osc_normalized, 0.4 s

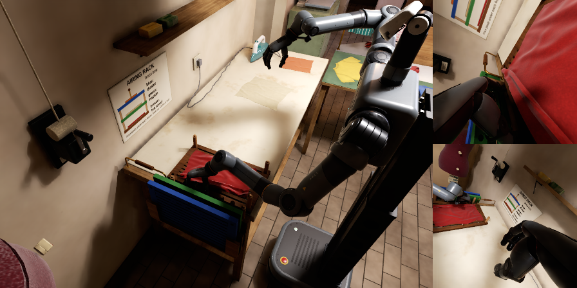R 500 -258 1261, 0 0 -100, 81 58 0, 40, tips 17 19 124, 26 75 125, 6 75 125, -15 75 121. L 616 318 881, 0 42 -91, -99 -13 -5, 71, tips 17 13 122, 29 -105 124, 6 -44 75, -13 -40 67. Base. Camera 169 935 1885, 35 -64 -69, -88 -48 0

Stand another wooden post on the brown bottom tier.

[0.000, 0.000, 0.000, 0.000, 0.000, 0.000, 0.17, 0.000, 0.000, 0.000, 0.000, 0.000, 0.000, 0.000, 0.000, 0.000, 0.000, 0.000, 0.000, -0.002, 0.006, -0.017, 0.000, 0.000, 0.000, -0.48, 0.000, 0.000, 0.000, 0.000, 0.000, 0.000, 0.000, 0.000, 0.000, 0.000, 0.000, 0.000, 0.000, 0.000, 0.000]
